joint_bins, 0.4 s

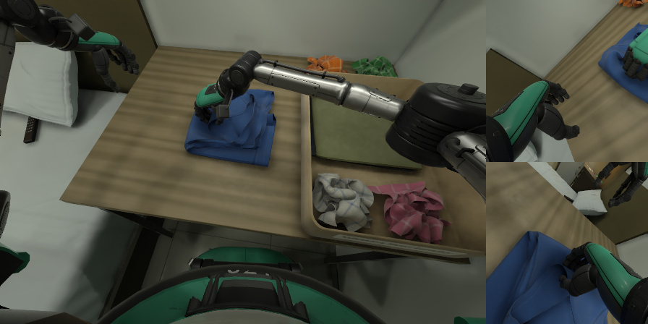R joints 79 14 -86 77 76 -48 -14, 531 113 809, 8 -2 -100, 27 96 0, 22, tips 16 33 122, 21 69 124, 4 72 124, -13 71 122, -27 73 109. L joints 38 46 -7 101 53 -84 0, 563 335 930, -1 0 -100, -97 26 1, 62, tips 15 -8 125, 21 -85 125, 4 -86 126, -12 -86 122, -27 -88 110. Torso joints 221. Base. Head 2 52. Camera 138 3 1253, 49 3 -87, 4 -100 -1

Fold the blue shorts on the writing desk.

128 128 128 128 128 128 128 30 128 126 129 128 126 129 128 125 128 128 123 128 128 123 128 128 128 128 128 128 128 128 166 128 128 128 128 128 128 128 128 128 128 128 128 128 128 128 128 128 128 128 128 128
